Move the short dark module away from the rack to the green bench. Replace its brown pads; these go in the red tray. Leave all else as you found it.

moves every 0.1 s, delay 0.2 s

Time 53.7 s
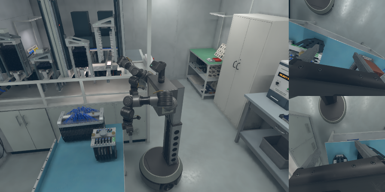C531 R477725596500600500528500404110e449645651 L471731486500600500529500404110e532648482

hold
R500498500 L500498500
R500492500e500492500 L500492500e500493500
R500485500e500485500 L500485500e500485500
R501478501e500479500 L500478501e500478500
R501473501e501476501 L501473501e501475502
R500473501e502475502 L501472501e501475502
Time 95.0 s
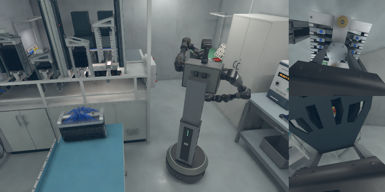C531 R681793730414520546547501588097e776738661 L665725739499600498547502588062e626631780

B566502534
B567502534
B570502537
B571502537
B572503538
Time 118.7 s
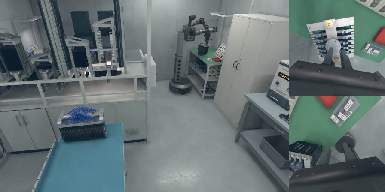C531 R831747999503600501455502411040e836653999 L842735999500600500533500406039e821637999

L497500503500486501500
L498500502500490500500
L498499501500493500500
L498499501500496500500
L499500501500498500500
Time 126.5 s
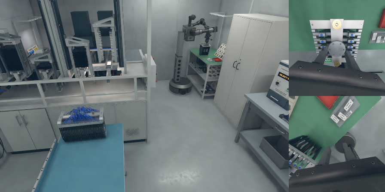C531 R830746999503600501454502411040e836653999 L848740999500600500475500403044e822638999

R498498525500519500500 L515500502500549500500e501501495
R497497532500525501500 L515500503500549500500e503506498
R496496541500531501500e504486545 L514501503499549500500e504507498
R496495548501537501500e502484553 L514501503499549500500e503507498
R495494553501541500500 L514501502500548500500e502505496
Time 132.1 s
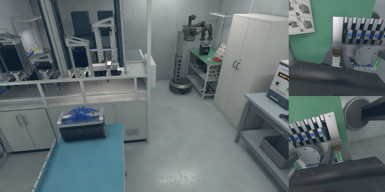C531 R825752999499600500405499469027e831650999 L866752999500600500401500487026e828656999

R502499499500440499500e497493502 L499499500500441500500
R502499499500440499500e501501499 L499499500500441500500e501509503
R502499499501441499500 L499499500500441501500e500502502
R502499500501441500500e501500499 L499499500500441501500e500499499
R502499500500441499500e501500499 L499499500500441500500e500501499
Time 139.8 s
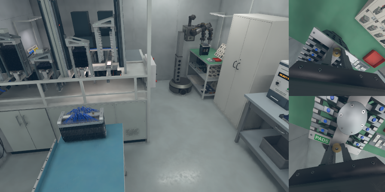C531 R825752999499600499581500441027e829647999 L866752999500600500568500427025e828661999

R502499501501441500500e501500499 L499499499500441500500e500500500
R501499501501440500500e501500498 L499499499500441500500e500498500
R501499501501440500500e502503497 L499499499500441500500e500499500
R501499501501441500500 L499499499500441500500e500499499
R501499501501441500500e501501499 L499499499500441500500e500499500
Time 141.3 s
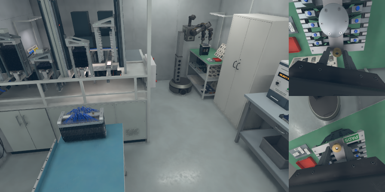C531 R826751999500600500512500599040e827644999 L866751999500600500530500595040e828661999

R500500499500559500500 L500499500500559500500
R500500500500559500500 L500500499500558500500
R500500500500559500500 L500499500500558500500e498486492
R499500500500558500500 L500500500500558500500
R499500500500558500500 L500499500500558500500
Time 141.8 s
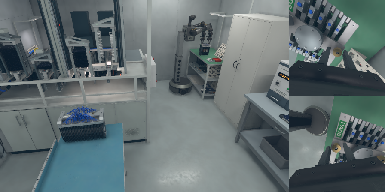C531 R826751999499600500591500540040e831651999 L866751999500600500597500523040e828654999

R500500500500559500500 L499500500499559500500e499495498
R500500500500558500500 L500499500499559500500e500500501
R500500500500558500500 L500500500500559500500e500502502
R500500500499558500500e501505500 L500500500500558499500
R500500500499559500500e500501501 L500500500500558500500e500500500
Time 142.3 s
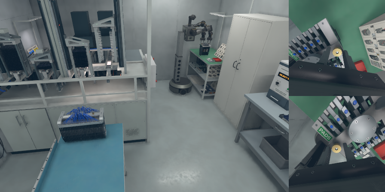C531 R826751999500600501581501442040e834659999 L866751999499600500568500427040e827651999

R499500500500559500500e498496502 L500499500500559500500e501502502
R499500500500558500500 L499500500500558500500
R500500500500559500500e500499501 L500500500500559500500e499498500
R500500500500559500500e500500501 L500500500500559500500e500503502
R500500500500558500500e499497501 L500500500499558500500
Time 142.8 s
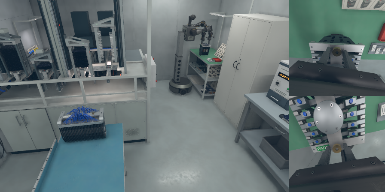C531 R826751999500600500489500401040e834659999 L866751999500600500471500404040e827650999

R499500500500559500500e500500500 L500500500499559500500e500499500
R499500500500559500500e500502500 L500499500500559500500e500501501
R499500500500558500500e500500500 L499500500500558500500e501504501
R500499500500559500500e500500500 L500500499500559500500e500500499
R500499500500558501500e499497500 L500500499500558500500e500499499
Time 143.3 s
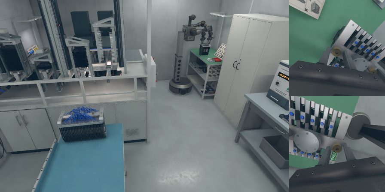C531 R826752999500600500409500459040e834659999 L866751999500600500403500477040e827651999

R500500500500559501500 L500500500500559500500
R500500499500559500500e500500500 L500500500500559500500
R500500499500555500500e500500500 L500499500500555500500
R500500499500535500500 L499499500500535500500
R499500500500514500500 L499500500500514500500
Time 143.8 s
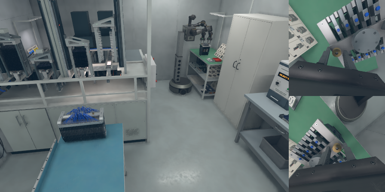C531 R826751999500600500418500557040e834659999 L866751999500600500430500571040e826648999

hold
R500500501500500500460 L501500500500500500460
hold
hold
hold
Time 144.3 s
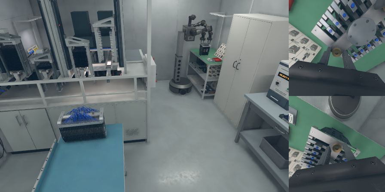C531 R826752999500600500426500567032e834660999 L866751999500600500440500580027e826647999

hold
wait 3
R500499499500477500500 L499499500500476500500
R500499499500453500500e497488502 L499499500500453500500
R500499499500442500500 L499499500500442500500
R501499499500441499500e495483503 L499499500500442500500
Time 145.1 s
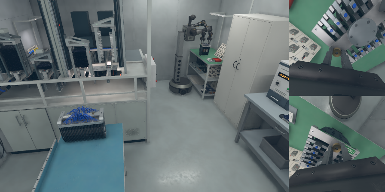C531 R826752999499600500409499541026e834658999 L866751999500600500418500557026e827649999

R501499499500441499500 L499499500500441500500
R501499499500440499500 L499499500500441500500
R501499499500441499500e493484506 L499499499500441500500
R502499499500441499500 L499499499500441500500
R502499499500441499500 L499499499500442500500
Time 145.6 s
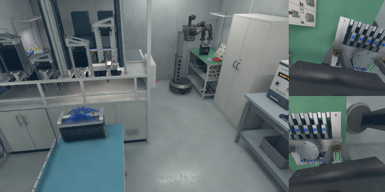C531 R825751999499600500413499450025e831650999 L866751999500600500405500467025e828656999

R502499499501441499500e497493501 L499499499500442500500
R502499499501441499500e499496500 L499499499500441500500e500505503
R503499500501441499500e500499499 L499499499500441500500e500499501
R503499500501441499500e501501499 L499499499500442500500e500499500
R503499500501441500500e501500499 L499499500500442500500e499498499
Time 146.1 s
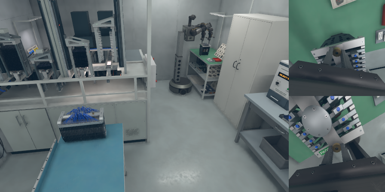C531 R825751999499600500500500400025e829647999 L866751999500600500482500402025e828661999

R503499501501440500500e501500498 L499499500500441500500e500499500
R502499501501440500500e500499499 L499499500500441500500e500499500
R502499501501441500500e501500499 L499499500500441500500e499499500
R502499501501441500500e500499499 L499499500500441500500e500500499
R502499501501441500500e502502497 L499499500500441500500e500498499
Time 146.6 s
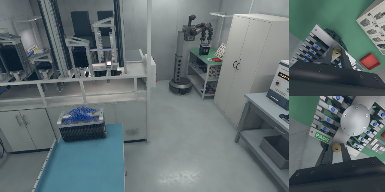C531 R825751999500600499586500450025e829647999 L866751999500600500575500434025e828660999

R501499501501441500500 L499499500500442500500
R501499501501441500500e501500499 L499499500500441501500e500500499
R501499501501441500500e501501498 L499499500500442500500e501499499
R501499501501441500500e502503498 L499499500500442500500e500498498
R500499501500441500500e500499500 L499499500500442501500e500499499
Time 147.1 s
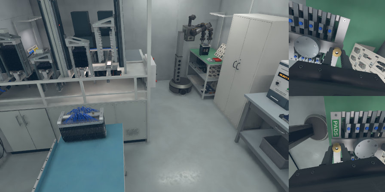C531 R826751999500600500581500558025e829647999 L866751999500600500591500542025e828661999

R500499501500442500500e500500499 L499499500500442501500e501500500
R500499501500445500515 L499499500500445500515
R500499500500464500500 L499499500500464500500
R500499500500486500500 L499499500500486501500
L499500500500497501500
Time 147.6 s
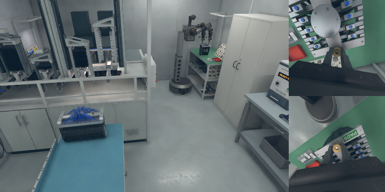C531 R826751999500600500506500600026e828645999 L866751999500600500525500597029e829662999

R500500500500504501500 L500500499500504500500
R500500500500523501500 L500500499500524500500
R500500500500544500500 L500500500500545500500e499488496
R499500500500556500500 L500500500500556500500
R499500500500559500500 L500499500500558500500
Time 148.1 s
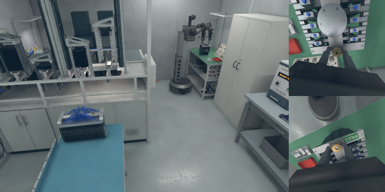C531 R826751999500600500521500598040e830647999 L866751999499600500540500592040e828660999

R500500499500559500500 L500499500500558500500e498486494
R500500500500558500500 L499500500500559500500
R500500500500559500500 L499500500499559500500
R500500500500559500500 L500500500499559500500e497485493
R500500500500559500500 L500499500500559500500e498490494
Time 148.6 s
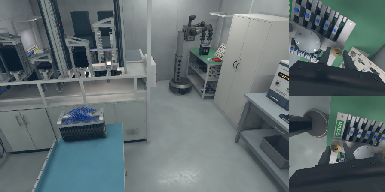C531 R826751999499600500595500532040e833655999 L866751999500600500599500513040e827654999

R499500500499558500500e501506500 L500499500500558500500e500498498
R500500500499559500500e500501501 L500500499500558500500
R500500500500559500500e499497502 L500500500500558500500e499498500
R499500500500559500500e500499500 L500499500500559500500e500502502
R499499500500558500500e500501500 L500500500499559500500
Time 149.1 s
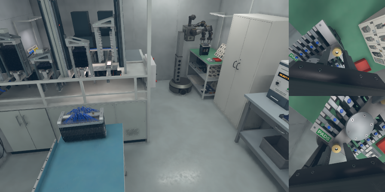C531 R826751999499600500574500433040e834658999 L866751999500600500561501421040e827650999

R500500500500558500500e500500501 L500500500499559500500e499498501
R500500500500558500500e500500501 L500500500500558500500e500502502
R500500500500559500500e499497501 L500500500500558500500
R499500500500558500500 L500500500500558500500e500500500
R500500499500559500500e500500501 L499499500500559500500e500502503
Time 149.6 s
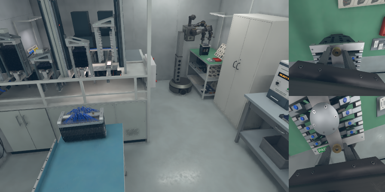C531 R826751999500600500480500402040e834658999 L866751999499600500462500408040e827651999

R500500500500559500500 L499500500499559500500
R500500500500559500500e499499501 L500500500499559500500e500499500
R499500500500559501500e499499501 L500499500500559500500e500501501
R500499500500559501500e499497501 L500500500500559500500
R499500500500558500500e500500500 L500500499500559500500e500500500
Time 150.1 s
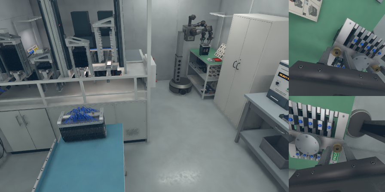C531 R826751999500600500405500468040e834658999 L866751999500600500401500487040e827651999

R500500499500558500500 L500499499500558500500
R500500500500555500500e501504499 L500500500500555500500
R500500500500536500500 L500500500500536500500
R500499500500515500500
L499500500500502500500
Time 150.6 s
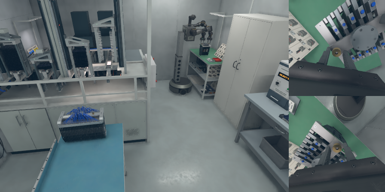C531 R826751999500600500424500565040e834660999 L866751999500600500438500578040e826648999

R500500500500500500460 L500500501500500500460
hold
L500500500
hold
hold
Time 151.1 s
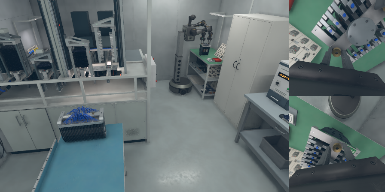C531 R826751999500600500426500567026e834660999 L866751999500600500440500580026e826648999

hold
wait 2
R500499499500476500500 L499500500500477500500
R500499499500453500500e497487502 L499500500500453500500
R501499499500442500500 L499500500500442500500
R501499499500441499500 L499500500500441500500
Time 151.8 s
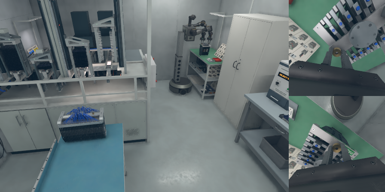C531 R826751999499600500409499541025e834658999 L866751999500600500418500557026e827650999

R501499499500441499500e494484505 L499500500500441500500
R501499499500441499500 L499500500500440500500
R501499499500441499500 L499500500500440500500
R502499499500440499500e493484505 L499500500500440500500
R502499499500440499500 L499500500500441500500
